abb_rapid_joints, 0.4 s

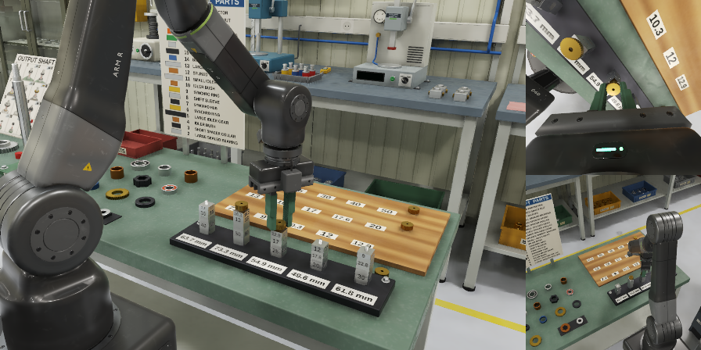R joints 16 30 105 0 46 -73, 418 -170 75, 0 0 -100, 84 -54 0, 23. Torso joints 381. Base. Camera -263 -513 468, 81 45 -37, 50 -87 2
MoveAbsJ [15.9,29.7,104.9,-0.1,45.7,-72.8], vmax, fine, tool0;
g_MoveTo 23.4;
Set_torso [380.7];
Set_base [0.0,0.0,0.0];

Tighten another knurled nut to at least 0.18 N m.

MoveAbsJ [16.0,29.7,104.8,0.2,45.6,-20.6], vmax, fine, tool0;
g_MoveTo 0.4;
